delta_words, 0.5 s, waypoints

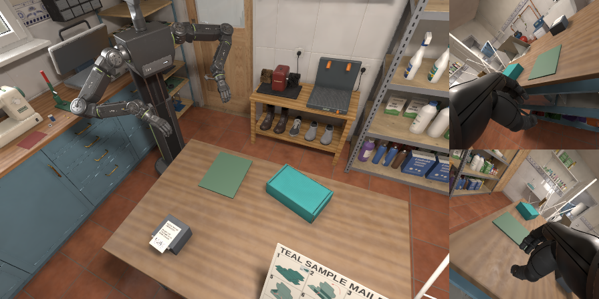R -383 803 937, 22 97 -10, 89 -24 -39, 31, tips 13 18 104, 17 61 105, 3 61 105, -11 62 102, -23 63 92. L -81 804 1201, 7 97 -23, -27 24 93, 30, tips 12 -18 105, 18 -61 105, 3 -61 106, -10 -62 102, -23 -63 92. Base. Camera 1832, -6 71 70, 100 9 0

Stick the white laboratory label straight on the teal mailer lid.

R right 0 tipaway 0 close 1t500500500i500500500m500501500r500500500l500500500 L left 1 tipaway 0t500500500i500500500m500500500r500500500l500500500 B490398559
